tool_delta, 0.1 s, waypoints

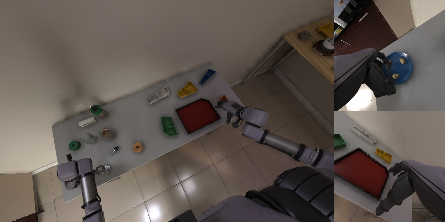R 334 748 274, 0 100 0, -43 0 90, 96, tips 15 -12 123, 26 105 124, 5 106 125, -16 106 122, -40 102 103. L -497 860 -69, 18 98 7, 78 -18 59, 13, tips 15 -26 108, 23 -66 110, 5 -43 75, -11 -40 66, -27 -38 59. Base. Camera 895, 0 93 36, 100 0 0

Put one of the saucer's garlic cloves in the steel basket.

R500500499 L501497518500499504499t500500501i500500500m500500500r500500499l500500500 B500500500
